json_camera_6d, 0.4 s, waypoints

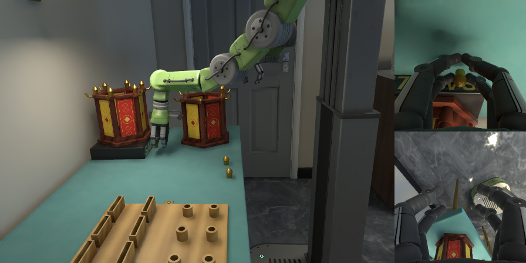R 296 -277 1633, 6 95 31, 85 11 -51, 51, tips 18 -33 147, 18 33 147, -18 32 146, -18 -32 146. L -152 49 1221, -7 94 33, -12 32 -94, 0, tips 18 8 146, 18 -5 146, -18 -15 147, -18 16 146. Base. Camera 455, -6 -95 -31
{"right": {"position": [0.296, -0.277, 1.633], "rotation": [0.521, -0.296, 0.801, 0.852, 0.115, -0.512], "gripper": 0.051, "thumb": [0.018, -0.033, 0.147], "index": [0.018, 0.033, 0.147], "middle": [-0.018, 0.032, 0.146], "ring": [-0.018, -0.032, 0.146]}, "left": {"position": [-0.152, 0.049, 1.221], "rotation": [0.991, 0.100, -0.089, -0.117, 0.319, -0.940], "gripper": 0.000, "thumb": [0.018, 0.008, 0.146], "index": [0.018, -0.005, 0.146], "middle": [-0.018, -0.015, 0.147], "ring": [-0.018, 0.016, 0.146]}, "base": [0.000, 0.000, 0.000]}

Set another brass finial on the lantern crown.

{"right": {"position": [0.296, -0.277, 1.633], "rotation": [0.521, -0.298, 0.800, 0.852, 0.115, -0.512], "gripper": 0.051, "thumb": [0.018, -0.034, 0.147], "index": [0.018, 0.033, 0.147], "middle": [-0.018, 0.032, 0.146], "ring": [-0.018, -0.033, 0.146]}, "left": {"position": [-0.100, -0.059, 1.190], "rotation": [0.851, 0.244, -0.466, -0.523, 0.297, -0.799], "gripper": 0.000, "thumb": [0.018, 0.005, 0.145], "index": [0.018, -0.002, 0.144], "middle": [-0.018, -0.010, 0.145], "ring": [-0.018, 0.011, 0.145]}, "base": [0.000, 0.000, 0.000]}
